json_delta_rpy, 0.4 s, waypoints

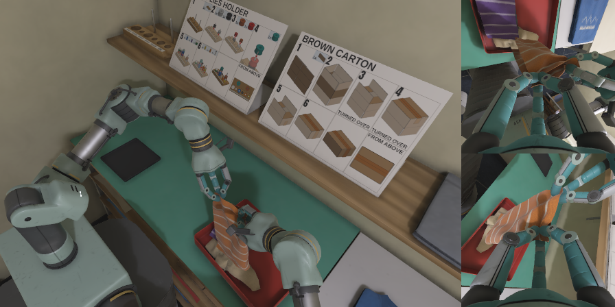R 409 -186 351, 23 76 -60, 91 5 41, 1, tips 0 -5 148, 7 6 146, -7 9 148. L 413 -91 365, -1 -48 -88, 51 -76 40, 0, tips 0 7 148, 5 -3 148, -9 -5 149. Base. Camera 47 -437 1043, 53 46 -71, 70 -71 6

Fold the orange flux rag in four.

{"right": {"position": {"x": -30.0, "y": -39.7, "z": -14.9}, "rotation": {"roll": -0.1, "pitch": 0.0, "yaw": 0.0}, "grip": 0.28, "thumb": {"thumb_x": 0.0, "thumb_y": 29.9, "thumb_z": -21.5}, "index": {"index_x": -31.5, "index_y": -19.7, "index_z": -28.3}, "middle": {"middle_x": 33.4, "middle_y": -23.8, "middle_z": -31.4}}, "left": {"position": {"x": -30.4, "y": -38.9, "z": -16.8}, "rotation": {"roll": 0.0, "pitch": 0.1, "yaw": 0.0}, "grip": 0.31, "thumb": {"thumb_x": 0.0, "thumb_y": -29.9, "thumb_z": -20.7}, "index": {"index_x": -33.5, "index_y": 19.7, "index_z": -31.9}, "middle": {"middle_x": 37.9, "middle_y": 22.1, "middle_z": -33.9}}}
